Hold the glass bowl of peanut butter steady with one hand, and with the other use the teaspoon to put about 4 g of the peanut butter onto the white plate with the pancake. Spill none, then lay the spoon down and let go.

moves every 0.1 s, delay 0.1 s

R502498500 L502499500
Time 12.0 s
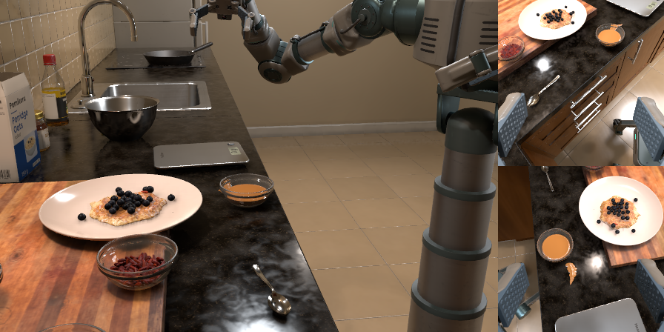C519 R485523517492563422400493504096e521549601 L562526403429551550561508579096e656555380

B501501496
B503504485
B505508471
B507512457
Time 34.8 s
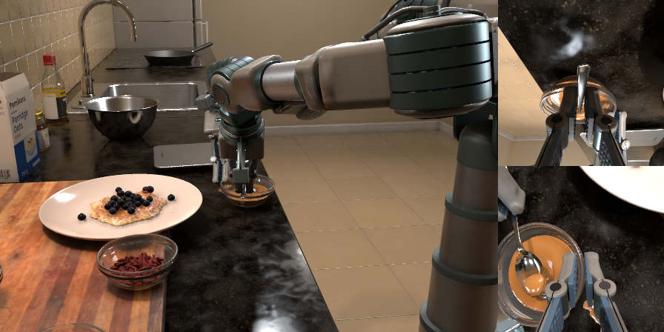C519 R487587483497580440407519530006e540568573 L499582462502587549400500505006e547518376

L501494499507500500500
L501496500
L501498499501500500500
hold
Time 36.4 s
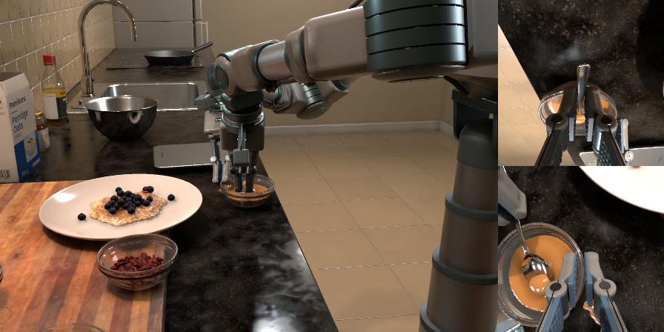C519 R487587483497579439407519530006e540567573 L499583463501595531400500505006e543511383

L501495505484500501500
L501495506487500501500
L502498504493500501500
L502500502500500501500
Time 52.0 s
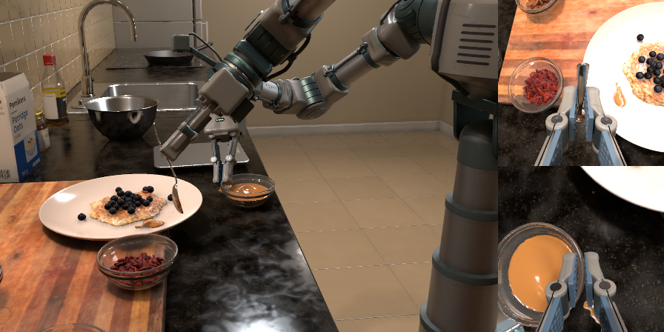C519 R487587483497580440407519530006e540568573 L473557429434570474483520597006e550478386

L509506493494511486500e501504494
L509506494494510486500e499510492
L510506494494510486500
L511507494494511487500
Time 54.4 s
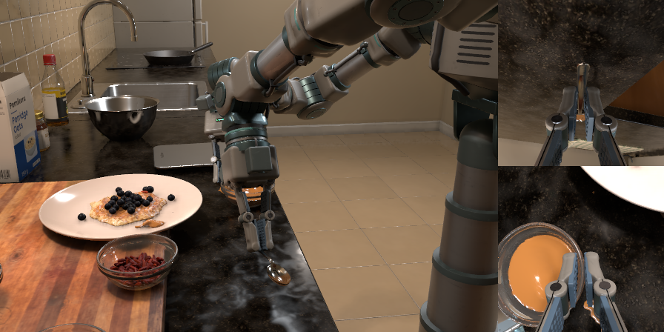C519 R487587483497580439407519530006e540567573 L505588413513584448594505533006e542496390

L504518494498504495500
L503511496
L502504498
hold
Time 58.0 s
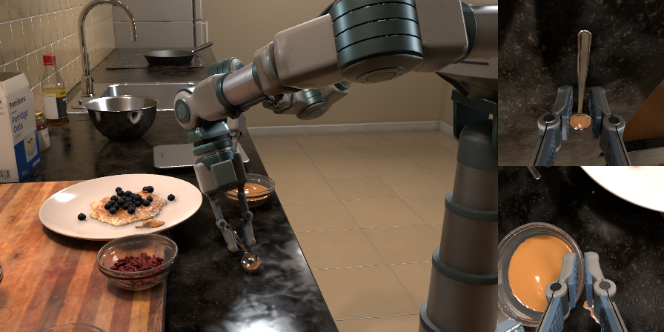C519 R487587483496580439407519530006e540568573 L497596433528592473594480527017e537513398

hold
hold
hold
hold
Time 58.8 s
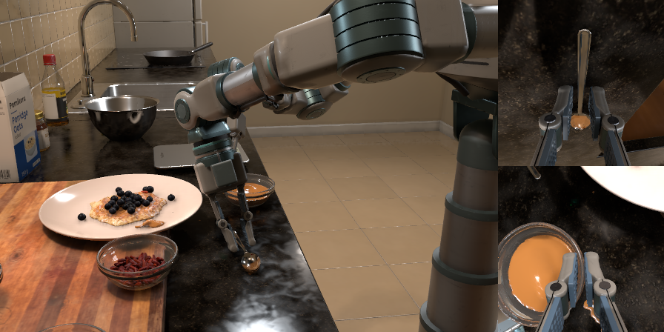C519 R487587483497580439407519530006e540568573 L497596433528592473594479527010e537513398

hold
hold
hold
hold
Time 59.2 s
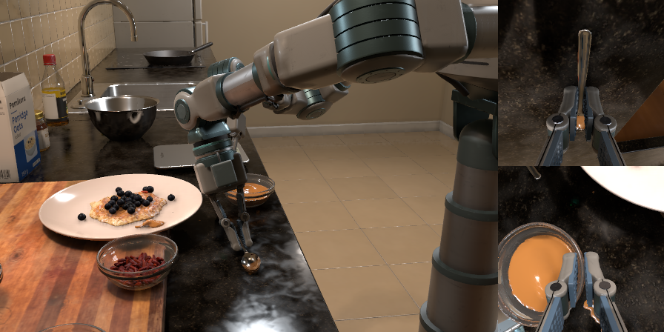C519 R487587483497580439407519530006e540568573 L497596433528592473594479527005e537513398

hold
L503493497500499501500
L504488493499499503500
L506486485498500505500
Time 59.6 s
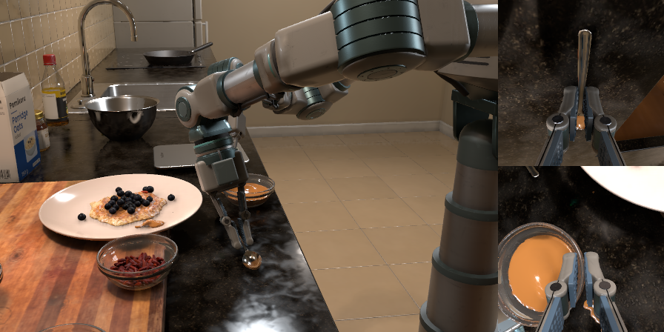C519 R487587483497580439407519530006e540568573 L498594432527592473594481528005e537512398

L509486478498500506500
L512491472498500507500
L514497467498500508500
L515500465497500508500
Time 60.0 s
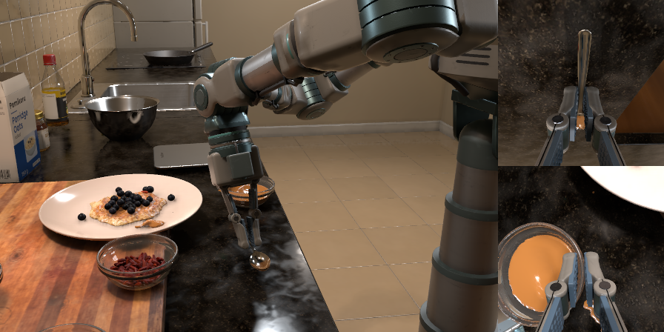C519 R487587483497580439407519530006e540568573 L502590422517594470596491528005e542505387

L514501466497500508500
L511503472498500506500
L509505478499500504500
L506507485
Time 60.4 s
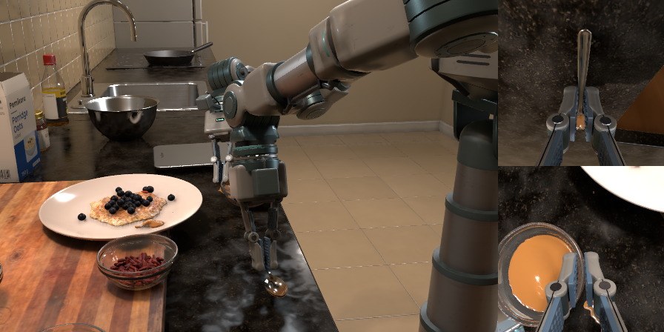C519 R487587483497580440407519530006e540568573 L507592409507594467596502528005e549502374

L504508492
L502506496
L501503499
hold
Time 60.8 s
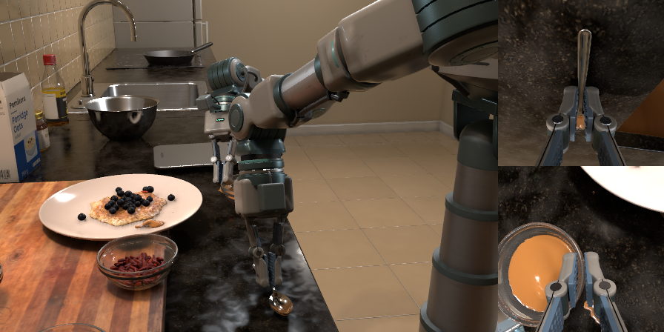C519 R487587483497580440407519530006e540568573 L508595405506594467596503528005e551504371

L502499500
hold
hold
R501498500500500500520 L501498500500500500520
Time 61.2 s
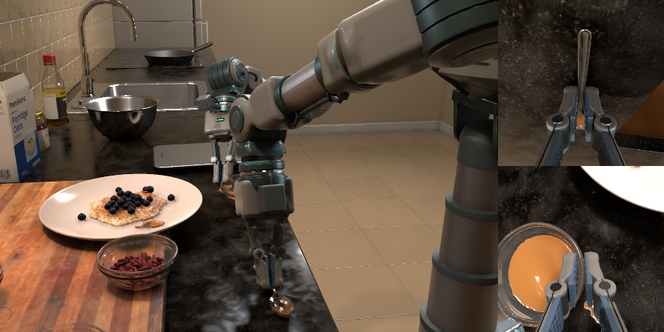C519 R487587483497580440407519530006e540568573 L508595405506594467596503528005e551504371

hold
hold
hold
hold
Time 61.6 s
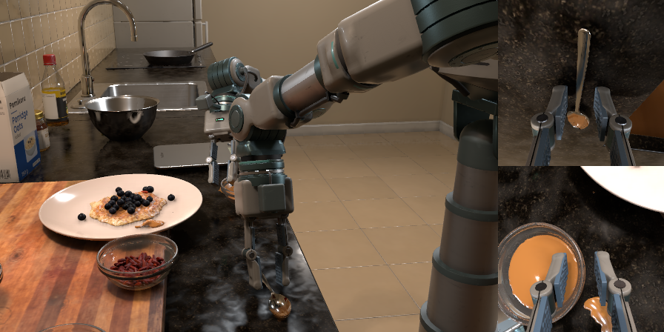C519 R487587483497580439407519530026e540567573 L508595405507594467596503528026e551504371

R501493499 L501494499
R501486500500500500503 L502487500500500500503
R502476502 L503477500e503487499
R503467506500500500519 L506468500500500500518e506481497
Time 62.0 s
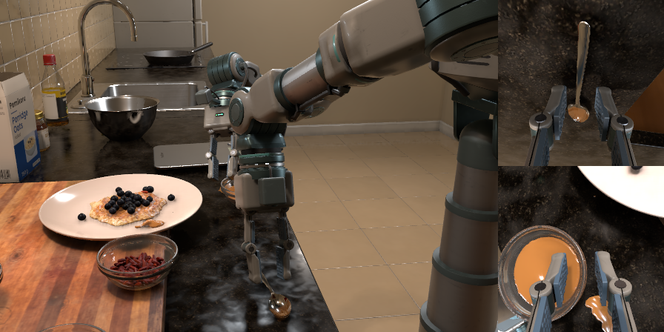C519 R487584483497580439407519530029e539567573 L508592405507594466596503528029e551502371

R506462513 L513462502e510478494
R508461521500500500527 L520460503500500500527
R509461524 L523461503
R509463524500500500516 L523463503500499500516
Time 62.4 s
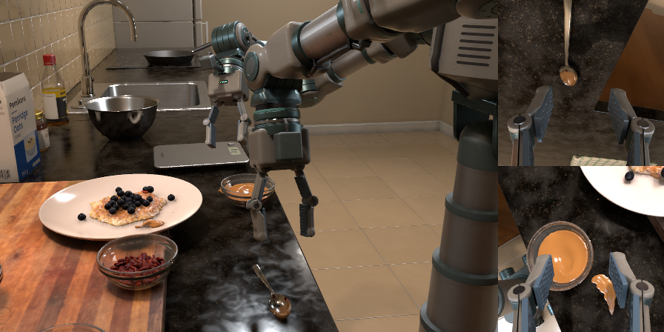C519 R489567490496579439407519530062e537561577 L514575406506594467596504528061e556493368

R507473518 L517473502
R505483512 L511483501
R502492505 L505492500
R501497501 L502497499
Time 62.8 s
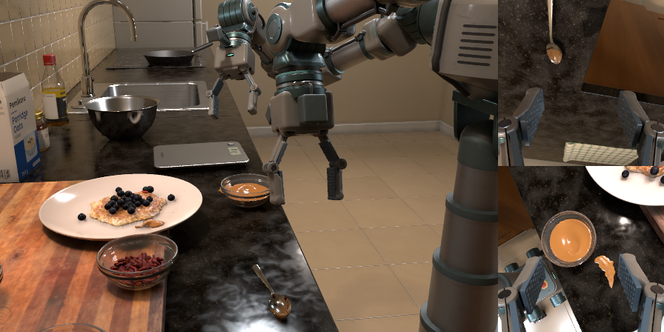C519 R492557497496579439407519531070e537555583 L520565407506594467596504528070e561486365

hold
hold
hold
hold
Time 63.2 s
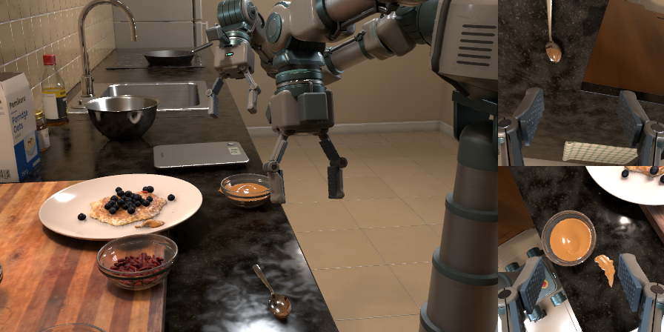C519 R492557497497579439407519530070e537555583 L520565407506594467596504529070e562486364

hold
hold
hold
hold
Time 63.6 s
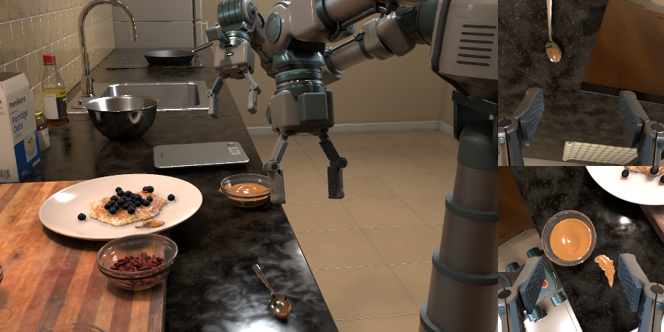C519 R492557497497579439407519530070e537555583 L520565407506594466596504529070e562486365

hold
hold
hold
hold
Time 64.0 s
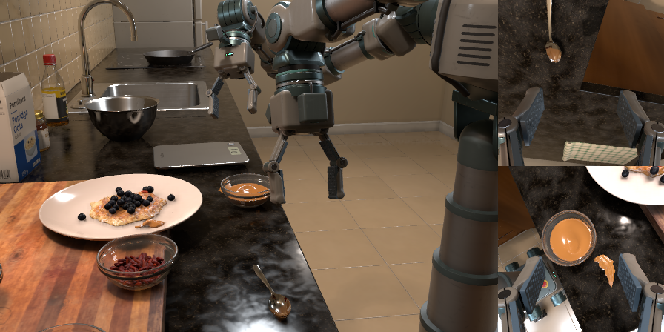C519 R492557497497579439407519530070e537555583 L520565407506594466596504529070e562486365

hold
hold
hold
hold
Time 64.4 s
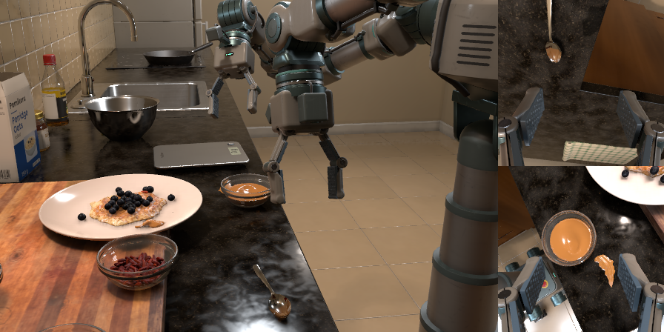C519 R492557497497579439407519530070e537555583 L520565407506594466596504529070e562486365

done
